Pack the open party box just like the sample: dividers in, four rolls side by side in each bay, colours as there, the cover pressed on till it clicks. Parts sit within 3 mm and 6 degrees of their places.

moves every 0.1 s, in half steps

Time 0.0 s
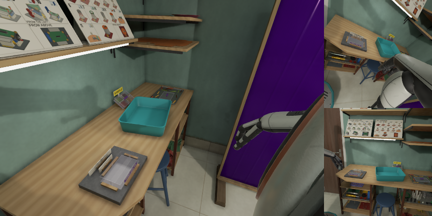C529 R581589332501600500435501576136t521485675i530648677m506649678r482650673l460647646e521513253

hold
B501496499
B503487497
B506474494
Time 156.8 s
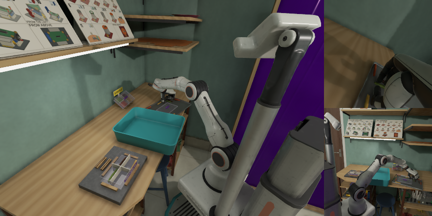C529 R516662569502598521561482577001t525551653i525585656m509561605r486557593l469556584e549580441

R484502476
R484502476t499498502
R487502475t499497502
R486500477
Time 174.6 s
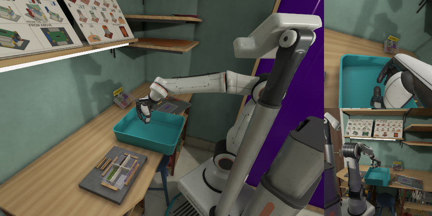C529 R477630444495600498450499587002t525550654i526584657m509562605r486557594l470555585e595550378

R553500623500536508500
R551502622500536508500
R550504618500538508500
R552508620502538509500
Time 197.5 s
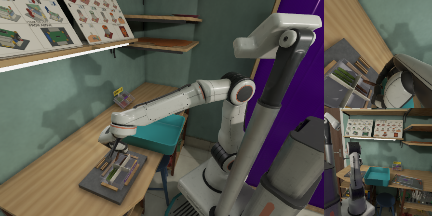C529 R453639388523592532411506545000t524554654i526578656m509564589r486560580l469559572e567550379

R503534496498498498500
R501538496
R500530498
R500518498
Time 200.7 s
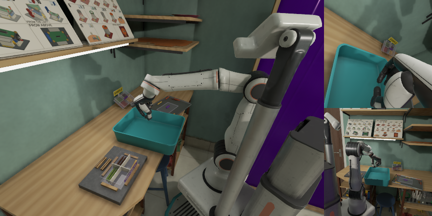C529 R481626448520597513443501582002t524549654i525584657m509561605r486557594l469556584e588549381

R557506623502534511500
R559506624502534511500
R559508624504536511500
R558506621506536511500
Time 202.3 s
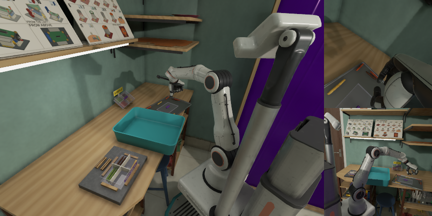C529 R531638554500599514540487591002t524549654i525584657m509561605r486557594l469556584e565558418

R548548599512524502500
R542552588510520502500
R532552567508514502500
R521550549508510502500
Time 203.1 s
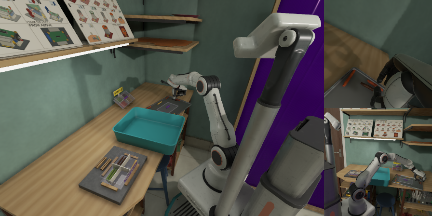C529 R540655574500598520554483583002t524549654i525584657m509561605r486557594l469556584e562571438

hold
hold
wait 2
R499498496
hold
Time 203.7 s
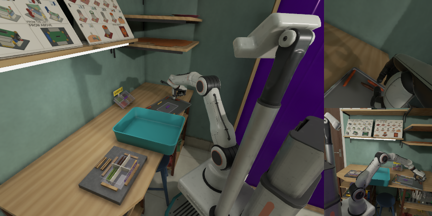C529 R540655574500598520554483583002t524549654i525584657m509561605r486557594l469556584e562571437

hold
hold
R498512498
R496526499
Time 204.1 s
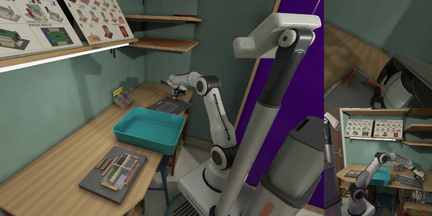C529 R540656574500598520554483583002t524549654i525584657m509561605r486557594l469556584e561571438

R496532499
R498526498
R499514494
R496504489
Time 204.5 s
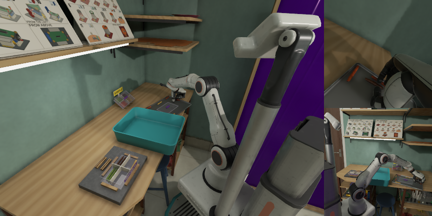C529 R539661574500598520553483583002t524549654i525584656m509561605r486557594l469556584e561572439

R495504485
R493502484
R493500484i500501501
R493498484
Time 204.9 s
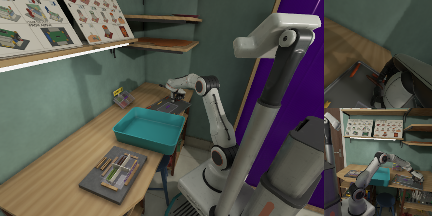C529 R537662571500598520554483583001t524550654i525584657m509562605r486557594l469556584e560571437

R498490491500498500500t500499501
R500482500502500502500
R504480501502512511500
R505482497504524521500
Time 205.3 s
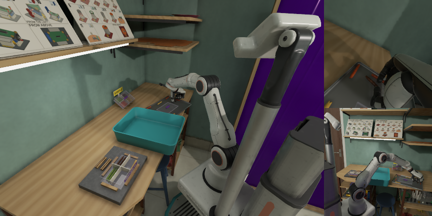C529 R537659570497598521557484581002t524549655i526585657m509562605r486557594l469556584e561570436

R505484497505528527500
R505486495505528527500
R505486495505528527500
R503486495505526525500
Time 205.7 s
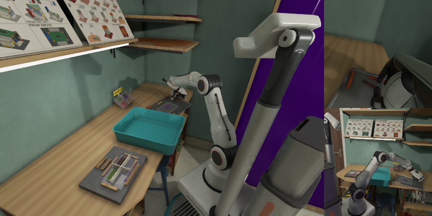C529 R537656570482594527575495566002t524549655i526585657m509562605r486557594l469556584e562568434

R503490496503516517500
hold
hold
hold
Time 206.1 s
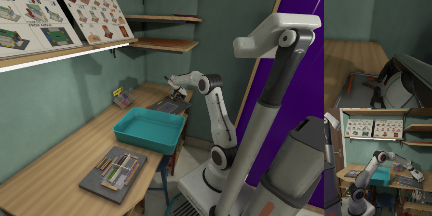C529 R537655570477593530580500560002t524549655i526585657m509562605r486557594l469556584e563568434

R500512500503502496500
R500526502503506495500
R500530502503504495500
R500522500
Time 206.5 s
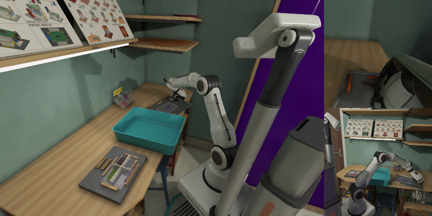C529 R537660570481593532581497558002t524549655i526585657m509562605r486557594l469556584e561569435

R500512498
R500506498
hold
hold
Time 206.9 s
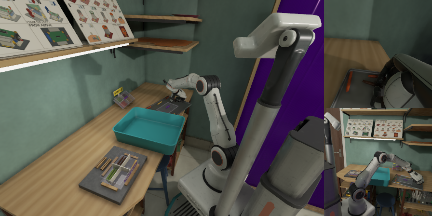C529 R537662570481593533581496558002t524549655i526584657m509562605r486557594l469556584e561570436

Ri499499500
R500502498t500505500i500495500
hold
Rt500505500i501495500
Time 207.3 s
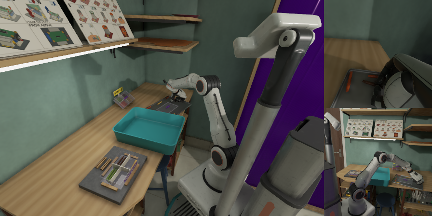C529 R537662570481593533581496558000t524553655i526581657m509562605r486557594l469556584e561570436

Rt500504500i501495500
Rt500503500i501495500
Rt500500499i500499499
Rt500502497i500497497m500500498r500500498l501500499
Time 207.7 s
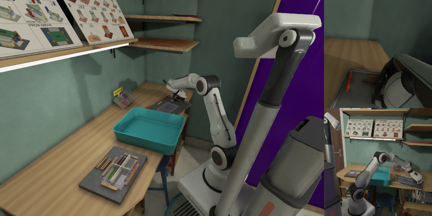C529 R537662570481593533581496558000t524554656i526579658m509562605r486557594l469556584e561570436

Rt501505496i501495496m500499495r500500496l501501496
Rt501506497r500500496
Rm500500495r500500496l501501496
Rm500500495r500500496l501501497
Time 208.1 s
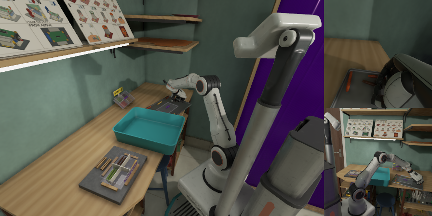C529 R537662570481593533581496558000t525554655i527579656m509561600r486557589l470557580e561570436

Rm500500496r499500496l500501497
Rm500500496r499501496l500500497
R500496498m500500496r500501496l500501497
R500488498m500500496r500501496l500501497
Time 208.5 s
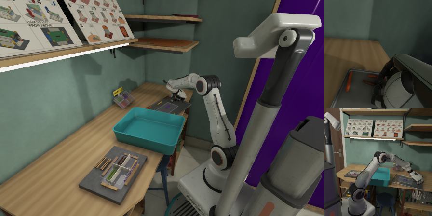C529 R537662570481593533581496558000t525554655i527579656m509561594r486558584l470558576e561570436

R497470493i500496498m500501496r500501497l500501497
R493452484t500503498i500498499r499502498
R486438467498496500500t500503499m500502500r499502500l500500501
R478430449496490499500m500501503r500501502l501499502
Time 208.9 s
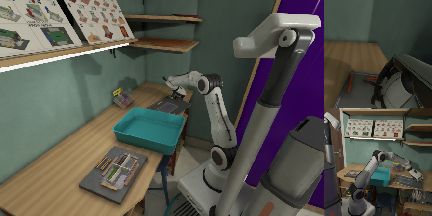C529 R535653567481593532580496559000t525554654i526579656m509563590r486559581l469559573e562566431

R467426430495482497500l501499502
R458430412491474494500t500503498i500497499
R451434399489468492500t500504498i500496499m500500499r500500499
R450446394490466490500i501496498m500500498r499501498l500501498
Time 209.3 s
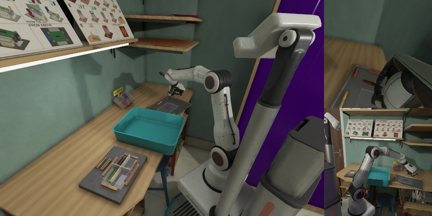C529 R526637548480595524568496573000t524554654i526579657m509563593r486560583l469558575e566557415

R446456389490462490500t501505498i501495498m500501497r499501497
R445464385490460488500i501494497l500501498
R444472383491458486500r500501498
R444480383489456486500t500506497m500500499
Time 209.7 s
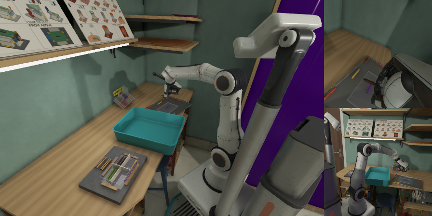C529 R514630523484598514544494590000t525554655i526578657m509564590r485560580l469559573e572551398

R442484382489454486500
R442486382491454486500
R441486378493452484500
R442486380495452483500
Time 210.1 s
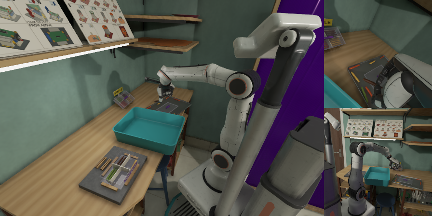C529 R501626497494600506511495599000t525554655i526578657m509564589r486561580l469559572e579549387

R441488378497452483500
R441490378497452483500
R441490378499452484500
R442492380499452484500
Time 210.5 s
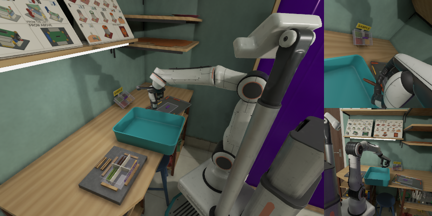C529 R488624470506600507474494597000t525554655i526578657m509564589r486561580l469559572e586549381

R442492379501452486500
R441492374503452486500
R441492374505454487500
R441494374505454487500
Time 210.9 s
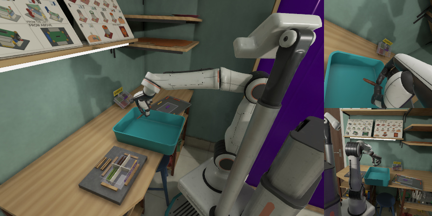C529 R476622444514598516442495581000t525554655i526578657m509564589r486561580l469559572e589549381

R443498377506456489500
R443506375506458489500
R445514377506460489500
R444520379508460491500
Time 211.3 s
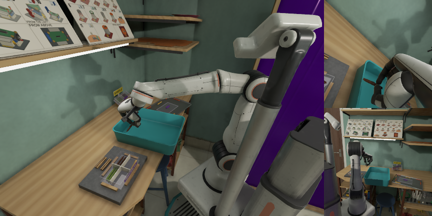C529 R463623418517594528419496559000t525554655i526578657m509564589r486561580l469559572e585549383

R448530382507464495500
R455538397505470497500
R464544415502478498500
R473544440500490500500
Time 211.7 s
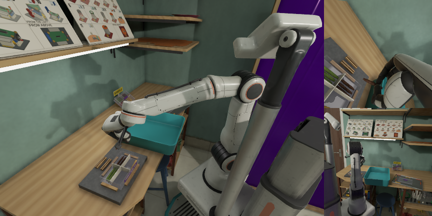C529 R452630395513592538408497539000t525554655i526578657m509564589r486561580l469559572e576549382

R483542462
R489536482
R498526491
Rt500504498i501496498
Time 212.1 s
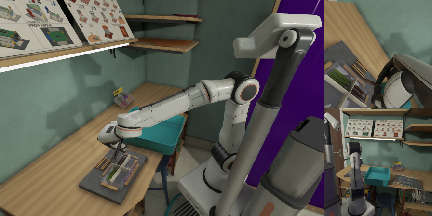C529 R450638390513592538408497538000t525554655i526578657m509564589r486561580l469559572e571550380

Rt499502499i500497499m500500501r500500501l501499501
Rm500499503r500499503l501499502
Rm500499504r500499503l501499503
Ri501497498m500499504r500499503
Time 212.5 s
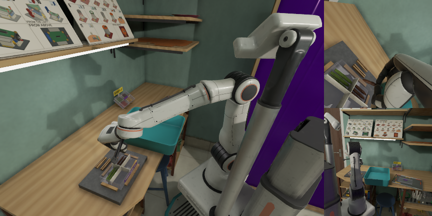C529 R450638389512592537408497538000t524554655i526578657m509563592r486560582l469558575e571550380

hold
R502500502
hold
R502498502
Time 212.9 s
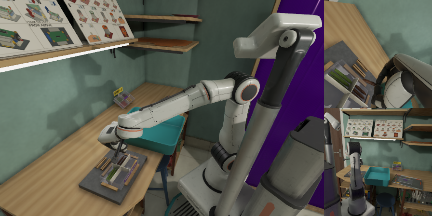C529 R450639390512592537408497538000t524554655i526578657m509562594r486559584l469558576e571550380

hold
hold
R502516498499494496500
R501532496498490491500
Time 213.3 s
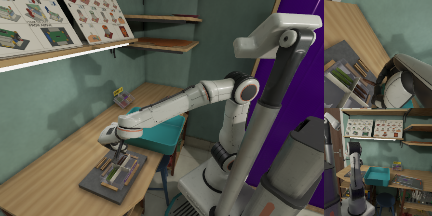C529 R450641389514592537407499536000t524554655i526578657m509562594r486559584l469558576e571550380

R501536496t500503499l501499501
R501528496l501500500
R502518498m500500499r500500499
R502510498t500502499i500498499
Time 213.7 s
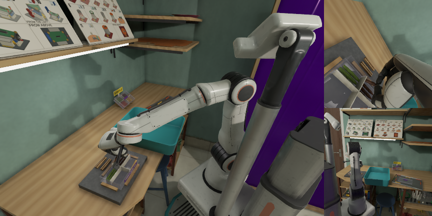C529 R450647389514592537406501534000t524554655i526578657m509562594r486559584l470558576e568550380

R502502500t500501500i500499500m500501500r499500500
Rt500499500i500501500m500500501r500500501l500499501
R502498500500500500500t500498500i500502500
R502498500t500497500i500502500
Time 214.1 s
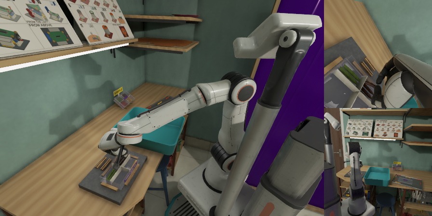C529 R450647388514592537406501534000t524553655i526580657m509562594r486559584l469557577e568550380

Rt500496500i499505500m500500503r500499502l501500502
Rm500498505r500498504l500500504
Rm500500503r500499507l500500504
Rm499500503r500499506
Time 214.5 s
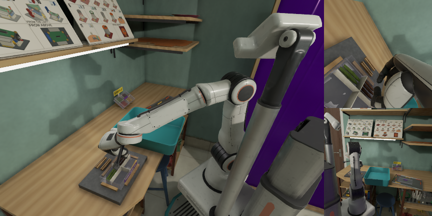C529 R450647388514592537406501534002t524549655i525584657m509562598r486557590l469557581e568550380

Rm499500503r500500503l500500502
Rm500500503r500500502l500500502
Rm500500503
Rm500500503l501499501
R502496502m500500503l501499501
R503486505m500501503l501499501
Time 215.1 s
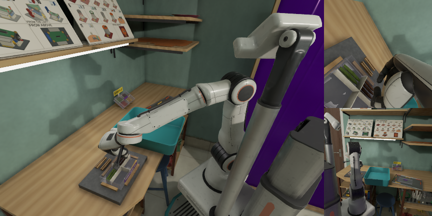C529 R450647389514592537406501534002t524549655i525585657m509561604r486557593l469556583e568550380

R506474511500502500500l501499501
R515464527498506502500
R523460547498510502500l500500501
R535462570497516504500
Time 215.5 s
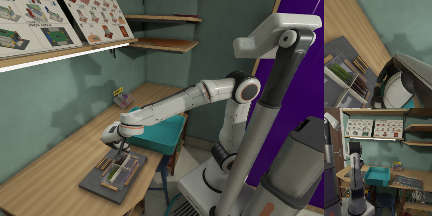C529 R453640394515592535407500538003t524549655i525585657m509562605r486557593l470555584e573550381

R544466588495520503500
R553470604495526505500
R557476615495530507500
R560480620496532507500
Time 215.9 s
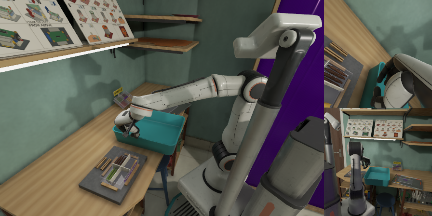C529 R464634416517595528416499555003t524549655i525585657m509562605r486557593l470556585e584549383

R559484616497532505500
R560486618499534506500
R562488620498534508500
R562490620500536508500
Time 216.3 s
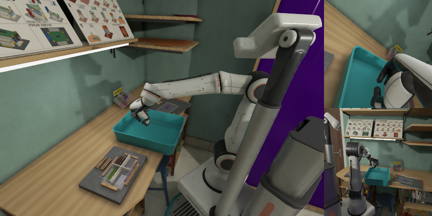C529 R477631441517597519432497574003t524549655i525585657m509562605r486557593l470556585e590549381

R560492618500536508500
R560496618502536509500
R560500620502538509500
R562502620502538511500
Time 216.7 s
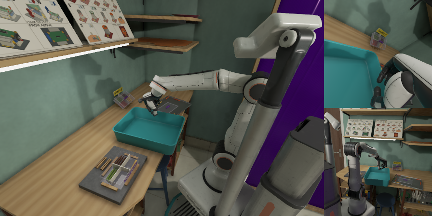C529 R490630467514598513455495589003t524549655i525585657m509562605r486557593l470556585e588549380

R560504618504538511500
R561506616506538509500
R562510620507538507500
R561512616507536507500
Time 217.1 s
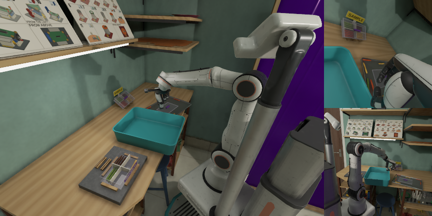C529 R503632492509599510483492598003t524549655i525585657m509562605r486557593l470556585e581549385

R561514616506536509500
R559516614508536510500
R561520614509536508500
R561524616509536506500
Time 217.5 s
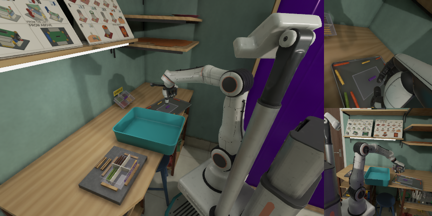C529 R516636518505599510511489599003t524549655i525585657m509562605r486557593l470556585e573551396

R559526614509534506500
R557528611509534506500
R557528613511534506500
R557532613511532506500
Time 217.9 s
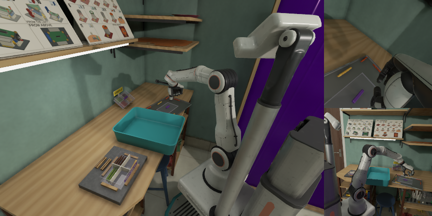C529 R529642542502599513536487592003t524549655i525585657m509562605r486557593l470556585e567556413

R558534609511530504500
R553534602509526504500
R545532591509522504500
R537530572508518502500
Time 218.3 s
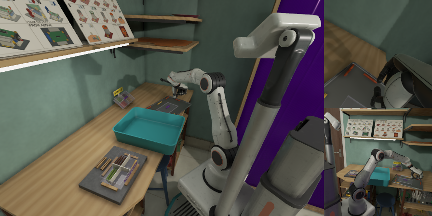C529 R541649565501599517554485583003t524549655i525585657m509562605r486557593l470556585e563565430

R530530557508514500500
R517526536506508499500
R510522520504504501500
R502512509
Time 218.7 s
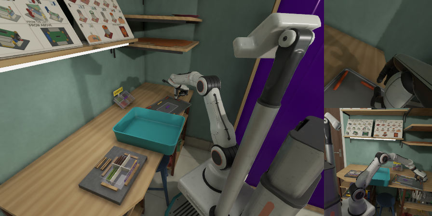C529 R545655574502598519560484578003t524549655i525585657m509562605r486557593l470556585e562571438

hold
hold
R500498498
hold
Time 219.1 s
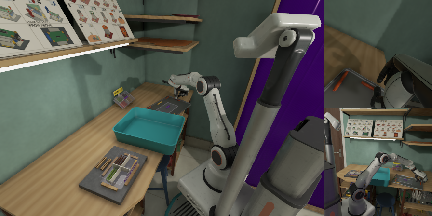C529 R545656574502598520560483578003t524549655i525585657m509562605r486557593l470556585e562572439

hold
hold
R501498496
hold
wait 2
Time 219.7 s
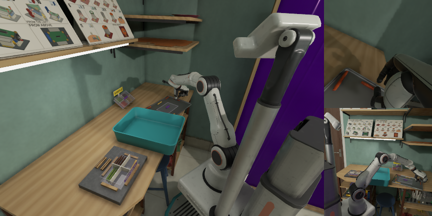C529 R545656574502598520560483578003t524549655i525585657m509562605r486557593l470556585e562571438

R486508507
R477516514
R482520511
R495516503502500498500
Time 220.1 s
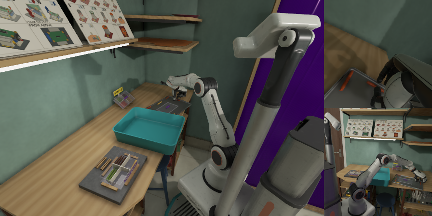C529 R542659577502598520560483578003t524549655i525585657m509562605r486557593l470556585e560575441

R500516498
R501518496
R499512494
R496508491
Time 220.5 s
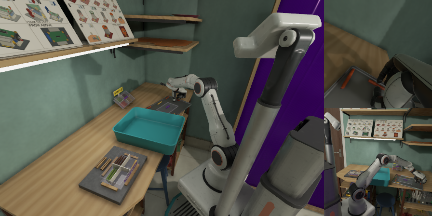C529 R542661576502598521560482578002t524549655i526584656m509562605r486557593l470556585e560575441

R491508484
R489504482
R488502479
R488500479t500498501
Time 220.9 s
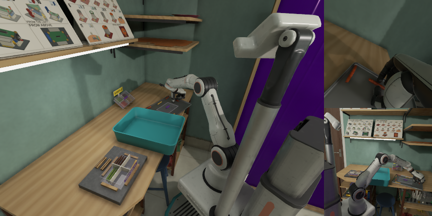C529 R539662572502598521560482578001t524551654i525584657m509562605r486557593l470556585e559574440

R494492489
R502484498499500504500t500497502
R513478498500498518500t500499501
R522478492501494535500
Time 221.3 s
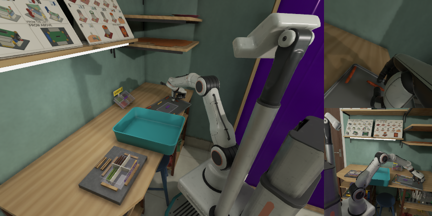C529 R539659572493598521560487579003t524549655i525584657m509562606r486557593l470556585e561571438

R527476489504494544500
R523478488504494542500
R514484493503496527500
hold
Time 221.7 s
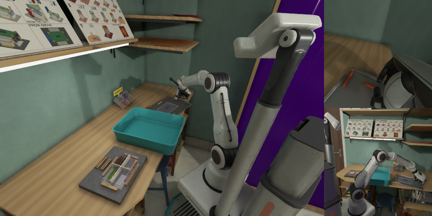C529 R542656570470593522559500581003t524549655i525584657m509562606r486557593l470556585e570565432

hold
hold
R502510498504506499500
R502524498505510495500
